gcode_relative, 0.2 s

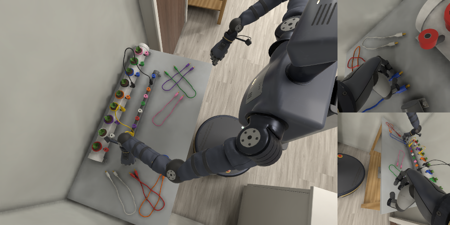R 309 -279 140, 0 0 -100, 34 94 0, 12, tips 18 28 107, 18 66 108, 6 44 74, -10 41 66, -21 39 60. L 563 429 5, 5 -22 -98, 22 -95 22, 2, tips 19 -33 107, 19 -56 108, 6 -44 68, -10 -41 61, -21 -40 56. Base. Camera 251 413 1106, 19 -28 -94, -90 -42 -5

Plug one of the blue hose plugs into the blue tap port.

T1 G91 G1 X0.0 Y0.0 Z0.0 A0.0 B0.0 C0.0 S11.4
T2 G91 G1 X-4.2 Y-0.9 Z27.2 A-0.1 B1.5 C-2.8 S0.5
T2 M100 (thumb) -0.8 -1.3 -0.1
T2 M100 (index) 0.4 1.8 -0.8
T2 M100 (little) -0.4 -0.1 -1.2
